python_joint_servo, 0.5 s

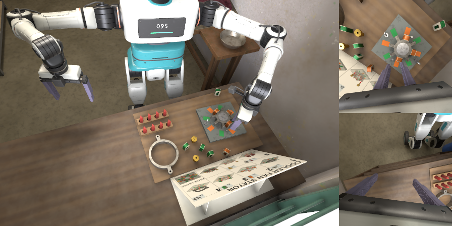R joints 115 81 -96 115 -78 105 -134, 359 -391 194, 0 0 -100, 17 98 0, 128. L joints 98 47 -99 85 -84 88 -87, 523 293 101, -1 0 -100, -83 56 1, 36. Torso joints 306. Base. Camera 898 -137 900, -50 15 -85, 17 98 8
right.servo_j([2.009, 1.408, -1.671, 2.009, -1.361, 1.839, -2.339])
right.gripper.move(0.128)
left.servo_j([1.711, 0.827, -1.719, 1.478, -1.472, 1.542, -1.520])
left.gripper.move(0.036)
torso.move(0.306)
base.move(0.000, 0.000, 0.000)

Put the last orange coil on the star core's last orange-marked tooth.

right.servo_j([2.007, 1.409, -1.673, 2.011, -1.363, 1.836, -2.339])
left.servo_j([1.715, 0.745, -1.742, 1.357, -1.445, 1.526, -0.537])
torso.move(0.308)
